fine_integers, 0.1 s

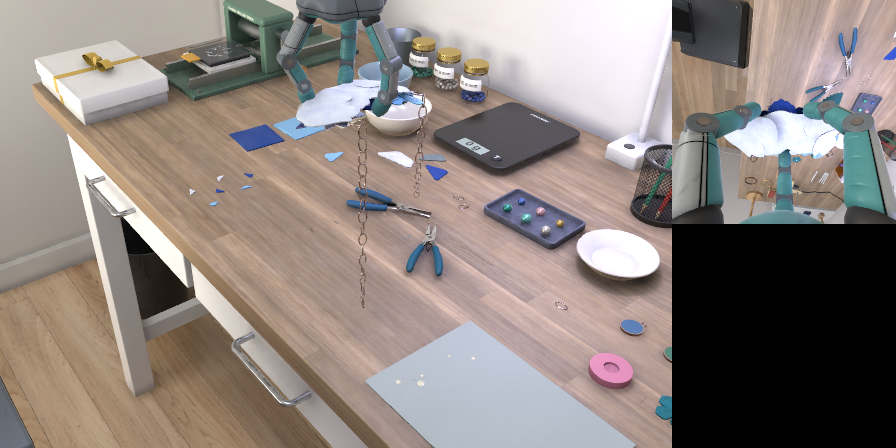R 598 -68 283, 0 0 -100, 96 -28 0, 66, tips 0 -38 146, 30 16 146, -43 26 147. Camera 142 -667 621, 49 66 -57, 80 -60 0
59772,-6799,28255,-25111,-18816,-36,6587,0,-3788,14606,3027,1555,14567,-4348,2647,14682

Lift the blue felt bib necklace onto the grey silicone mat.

58793,-11863,28369,-21515,-22947,-55,5104,0,-3453,14540,2849,1594,14545,-3717,2081,14647
